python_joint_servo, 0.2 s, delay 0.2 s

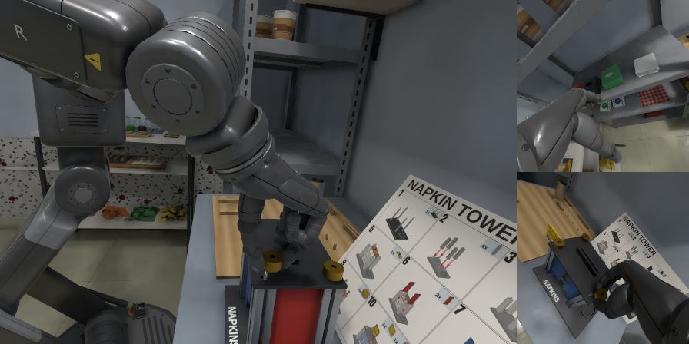R joints 65 128 -82 101 131 -45 -47, 198 -624 209, 0 0 -100, 100 8 0, 16, tips 15 30 124, 23 60 125, 6 62 125, -10 43 56, -22 42 51. L joints -5 89 48 116 91 -95 25, 338 425 400, 0 0 -100, -100 0 0, 96, tips 15 12 123, 21 -106 124, 4 -106 125, -13 -107 122, -28 -104 102. Torso joints 336. Base. Camera 39 -859 399, 46 83 -30, 88 -46 9
right.servo_j([1.129, 2.239, -1.439, 1.766, 2.280, -0.781, -0.820])
right.gripper.move(0.016)
right.move_thumb(0.015, 0.030, 0.124)
right.move_index(0.023, 0.060, 0.125)
right.move_middle(0.006, 0.062, 0.125)
right.move_ring(-0.010, 0.043, 0.056)
right.move_little(-0.022, 0.042, 0.051)
left.servo_j([-0.085, 1.552, 0.837, 2.026, 1.597, -1.662, 0.442])
left.gripper.move(0.096)
left.move_thumb(0.015, 0.012, 0.123)
left.move_index(0.021, -0.106, 0.124)
left.move_middle(0.004, -0.106, 0.125)
left.move_ring(-0.013, -0.107, 0.122)
left.move_little(-0.028, -0.104, 0.102)
torso.move(0.336)
base.move(0.000, 0.000, 0.000)

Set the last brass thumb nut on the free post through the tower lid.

right.servo_j([1.123, 2.236, -1.432, 1.771, 2.276, -0.777, -0.810])
right.gripper.move(0.002)
right.move_thumb(0.015, 0.047, 0.119)
right.move_index(0.023, 0.053, 0.123)
right.move_middle(0.006, 0.052, 0.121)
right.move_little(-0.021, 0.041, 0.051)
